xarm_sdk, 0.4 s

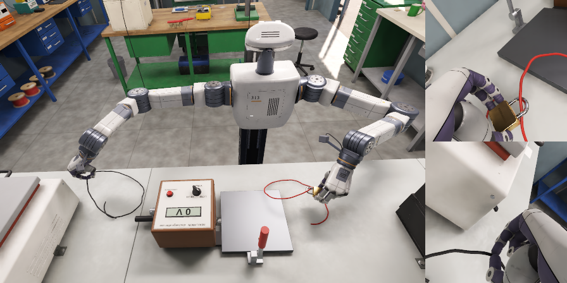R 411 -755 979, 0 0 -100, -1 -100 0, 0, tips 17 35 107, 20 48 108, 7 44 65, -10 40 58, -21 40 52. L 519 142 968, -10 -22 -97, -91 42 0, 36, tips 14 -15 125, 23 -68 124, 5 -63 126, -10 -43 56, -22 -42 51. Base. Camera 984 -207 1717, -71 -3 -70, 1 100 -6
right.set_servo_cartesian([411.0, -754.7, 979.0, -179.9, -0.1, -0.7])
right.set_gripper_position(0)
right.move_thumb(16.9, 35.3, 106.9)
right.move_index(19.6, 48.3, 107.7)
right.move_middle(6.7, 43.6, 65.0)
right.move_ring(-9.5, 40.4, 57.5)
right.move_little(-21.1, 39.7, 52.2)
left.set_servo_cartesian([518.8, 142.5, 968.4, -179.9, -14.0, -114.9])
left.set_gripper_position(320)
left.move_thumb(13.9, -14.7, 124.6)
left.move_index(23.0, -68.3, 124.2)
left.move_middle(4.6, -63.2, 125.8)
left.move_ring(-10.4, -42.9, 56.1)
left.move_little(-22.0, -41.5, 51.1)
base.move(0.0, 0.0, 0.0)

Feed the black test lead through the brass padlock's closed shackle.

right.set_servo_cartesian([411.3, -743.1, 1082.6, -181.4, -0.6, 6.3])
right.move_thumb(20.9, 58.9, 90.6)
right.move_index(24.8, 28.9, 89.3)
right.move_middle(6.7, 44.6, 63.0)
right.move_ring(-10.5, 41.4, 56.5)
right.move_little(-21.1, 40.7, 51.2)
left.set_servo_cartesian([518.6, 142.6, 969.0, -179.9, -14.1, -114.8])
left.set_gripper_position(186)
left.move_thumb(12.2, -33.6, 121.7)
left.move_index(22.9, -68.7, 124.0)
left.move_middle(5.3, -45.2, 117.8)
left.move_ring(-10.7, -42.4, 55.6)
left.move_little(-21.5, -41.1, 51.5)
base.move(0.0, -0.1, 0.0)
